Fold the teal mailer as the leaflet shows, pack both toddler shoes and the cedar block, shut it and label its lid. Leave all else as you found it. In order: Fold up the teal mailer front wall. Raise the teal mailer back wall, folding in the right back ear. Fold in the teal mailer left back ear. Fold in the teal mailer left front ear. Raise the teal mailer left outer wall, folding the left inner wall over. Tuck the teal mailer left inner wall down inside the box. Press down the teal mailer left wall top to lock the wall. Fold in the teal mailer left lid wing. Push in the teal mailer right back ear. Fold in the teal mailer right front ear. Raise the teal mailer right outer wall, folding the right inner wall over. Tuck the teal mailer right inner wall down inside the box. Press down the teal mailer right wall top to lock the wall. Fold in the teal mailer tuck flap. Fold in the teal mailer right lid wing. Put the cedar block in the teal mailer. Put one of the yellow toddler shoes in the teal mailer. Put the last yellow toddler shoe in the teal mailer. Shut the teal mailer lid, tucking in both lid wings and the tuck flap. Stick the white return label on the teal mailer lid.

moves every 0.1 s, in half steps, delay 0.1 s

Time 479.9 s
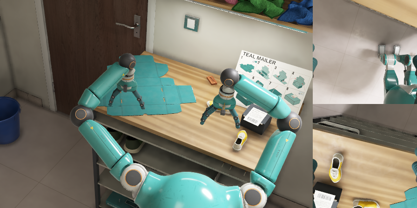C539 R583781576500600501402500518126t500425646i512574647m488574647e645758554 L485797620500600500598500482126t500575645i512426647m488426647e441774570

hold
R500496500 L500496500
R500488498e498492502 L500488498e500488498
R500476498e498480498 L500476498e500476496
R500466498e498466494 L500466498e502464494
R500458498e497460492 L500458500e504460496
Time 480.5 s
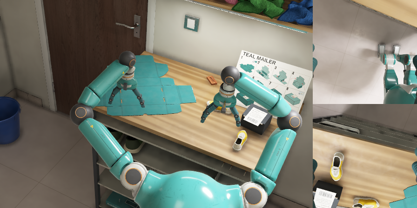C539 R583777575500600501402500518126t500425646i512574647m488574647e645756554 L485793620500600500598500482126t500575645i512426647m488426647e441771570

R500450498502500500500e493454490 L500448500502500500500e506456498
R500448500e493450486 L500446500e506456498
R500454500e495454488 L500452498e504456498
R500458498e497456490 L500458500e504458496
R500460500e498460494 L500460500e502460496
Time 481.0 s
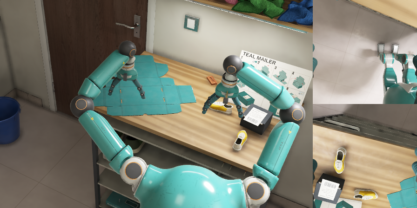C539 R582764575500600501402500518126t500425646i512574647m488574647e644744551 L485780619500600501598500482126t500575645i512426647m488426647e442760569

R500460500e498458494 L500460500e502460496
R500456498e497456492 L500456500e502456496
R500454498e497454490 L500454498e502454496
R500452498502500500500e495452490 L500452498502500500500e502454494
R500454498e495454490 L500454498e502454494
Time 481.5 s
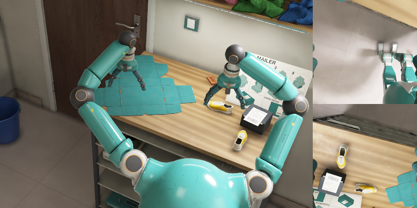C539 R582752575500600502402500518126t500425646i512574647m488574647e643732549 L485768619500600501598500482126t500575645i512426647m488426647e443748568

R500456498e495454490 L498454498e504454494
R500456498e495454490 L498454500e504456494
R498458500e495458490 L500458500e504458496
R498460500e495458490 L500460498e504460496
R500458500e495458488 L500458498e504458494
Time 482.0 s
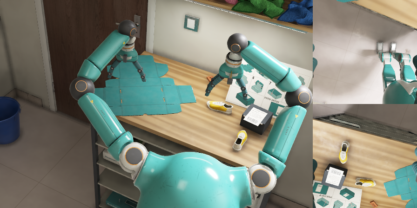C539 R582740574500600502402500518126t500425646i512574647m488574647e642720546 L485756619500600502598500482126t500575645i512426647m488426647e444736567

R500458498e495456486 L500456500e506456494
R500460500e495458484 L500460502e508456493
R500466504e493464486 L500468502e509460491
R502478506e495470484 L500480504e509464489
R503492508498500500500e497480490 L500494506498500502500e510476497
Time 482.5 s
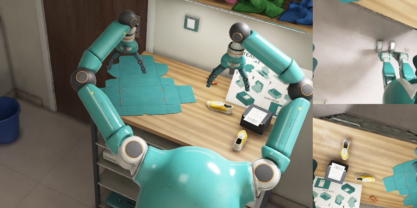C539 R582730574500600502402500518126t500425646i512574647m488574647e640709542 L485746619500600502598500482126t500575645i512426647m488426647e446724565

R503500508496500500500 L500504506
R501504508 L502506506498500500500
hold
hold
R500494494
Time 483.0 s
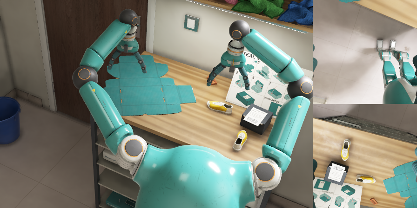C539 R583730576500600500402500518126t500425646i512574647m488574647e639707542 L485747621500600500598500482126t500575645i512426647m488426647e448722565

E500539
hold
hold
hold
hold
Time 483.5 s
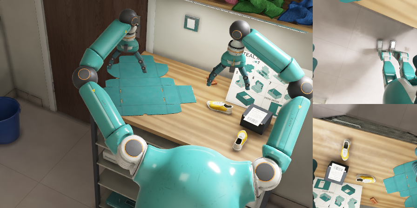C539 R583730576500600500402500518126t500425646i512574647m488574647e640707542 L485746620500600500598500482126t500575645i512426647m488426647e448722565

hold
E499503
E493518
E484542
E476562
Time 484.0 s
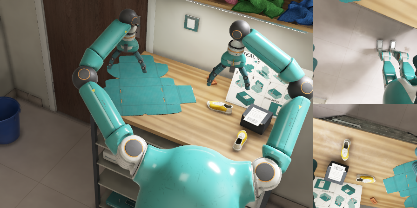C539 R583730576500600500402500518126t500425646i512574647m488574647e640707542 L485746620500600500598500482126t500575645i512426647m488426647e448722565

E475563
E483544
hold
hold
hold
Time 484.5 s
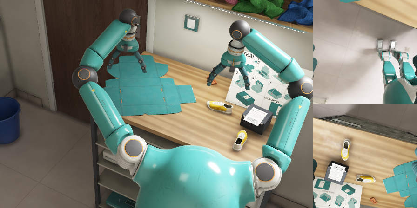C539 R583730576500600500402500518126t500425646i512574647m488574647e640707542 L485746620500600500598500482126t500575645i512426647m488426647e448722565

hold
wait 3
B500502499
B500504499
B501507498
B501509497
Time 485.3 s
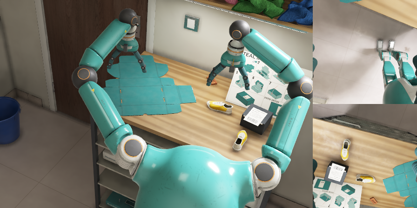C539 R582730576500600500402500518126t500425646i512574647m488574647e639707541 L485746620500600500598500482126t500575645i512426647m488426647e447721565

B502512495
B502515495
B502518494
B502520493
B503522492
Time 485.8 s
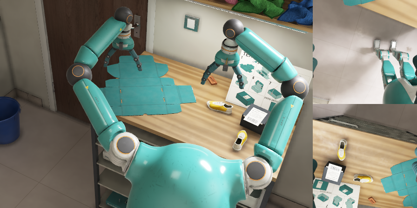C539 R576730578500600500402500520126t500425646i512574647m488574647e633707542 L480746624500600500598500480126t500575645i512426647m488426647e442721569

B503524492
B503526491
B503528490
B504530489
B504532489
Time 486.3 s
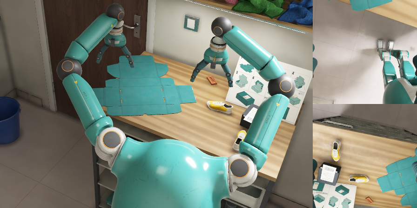C539 R566730581500600500403500523126t500425646i512574647m488574647e622707543 L471746630500600500597500477126t500575645i512426647m488426647e432721576

B504534488
B504535488
B505537487
B505538487
B505538486
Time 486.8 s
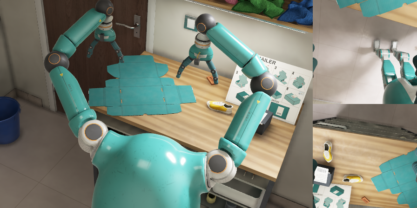C539 R552730586500600500404500528126t500425646i512574647m488574647e607707546 L459746640500600500596500473126t500575645i512426647m488426647e418721587

B505539486
B505540486
B505540486
B505540486
B505540486
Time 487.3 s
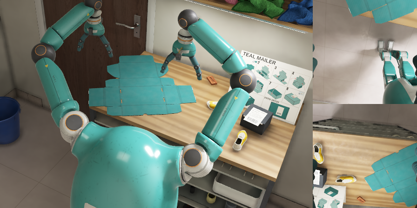C539 R536730592500600500406500533126t500425646i512574647m488574647e589707549 L447746651500600500595500467126t500575645i512426647m488426647e403721600

L500500500 B505540486
B505540486
B505539486
B505539487
B505538487
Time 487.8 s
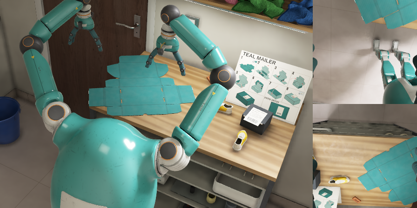C539 R521730599500600500407500538126t500425646i512574647m488574647e572707554 L435746663500600500593500463126t500575645i512426647m488426647e388721615

B504536487
B504535487
B504534488
B504533489
B504531490
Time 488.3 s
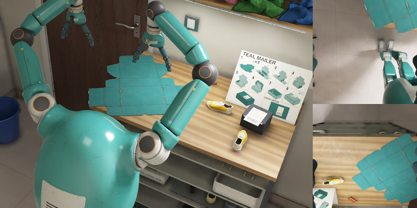C539 R508729606500600500409500542126t500425646i512574647m488574647e556707558 L425746674500600500591500458126t500575645i512426647m488426647e376721628

B504529490
B503527490
B503525491
B503522492
B503520493
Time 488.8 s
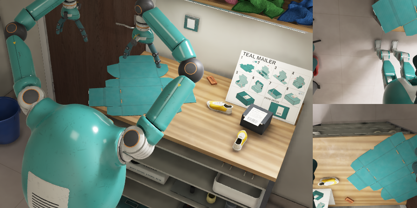C539 R498730612500600500411500545126t500425646i512574647m488574647e544707563 L417746683500600500589500455126t500575645i512426647m488426647e366721639

B502518494
B502516495
B501513495
B501510496
B501507497
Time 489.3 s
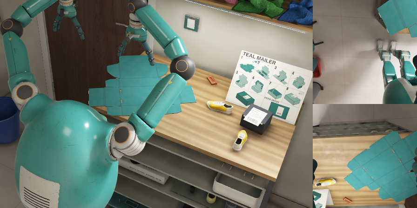C539 R492730616500600500412500547126t500425646i512574647m488574647e537707566 L413746688500600500588500453126t500575645i512426647m488426647e361721646

B501504499
hold
hold
hold
hold
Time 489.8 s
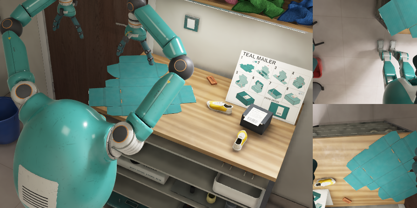C539 R492730617500600500412500548126t500425646i512574647m488574647e535707567 L413746689500600500588500453126t500575645i512426647m488426647e360721648

R499504503501500502500
R499510507500500504500
R499516512501498506500
R501524515503498510500
R500530521505498513500
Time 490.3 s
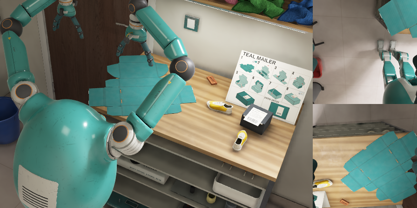C539 R491732618497600501412497547126t500425646i512574647m488574647e536708567 L413746689500600500588500453126t500575645i512426647m488426647e360721648

R500538525504498516500
R499544528505498518500
R497548529507498521500
R498550530508498523500
R497556533510498527500
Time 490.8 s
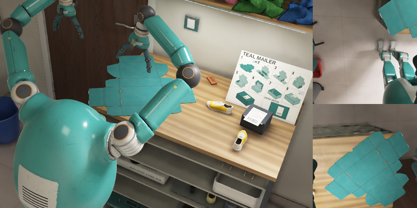C539 R490743625480598506413480544126t500425646i512574647m488574647e543717568 L413746689500600500588500453126t500575645i512426647m488426647e360721648

R497558533511500528500e539566502
R499560532512500530500
R499562532512502532500
R498560530515504533500
R499558528515506533500
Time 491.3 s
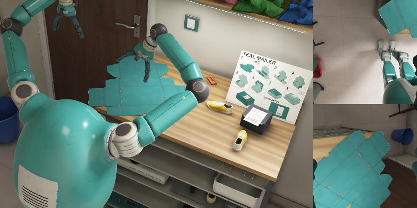C539 R489759635454588515422452541126t500425646i512574647m488574647e553734567 L413746689500600500588500453126t500575645i512426647m488426647e360722648

R502558524518508534500
R505556522520510533500e535582463
R509552518520512533500e532582458
R512550514520514533500e529576453
R516548512520518530500e525572446
